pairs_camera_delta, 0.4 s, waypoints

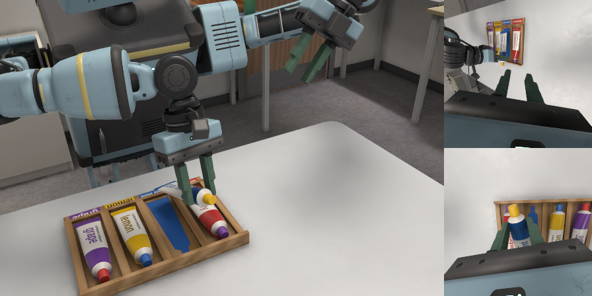R -40 79 738, 17 94 29, -81 30 -51, 36. L 140 -139 756, -49 84 23, 84 37 40, 31. Base. Camera 553, -5 -86 -51

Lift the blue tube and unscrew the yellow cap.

R: position x=+36 y=-42 z=+1 rotation rx=-13.3 ry=-5.2 rz=-9.3 grip=-6 | L: position x=+0 y=+0 z=+0 rotation rx=-5.4 ry=+8.8 rz=+2.5
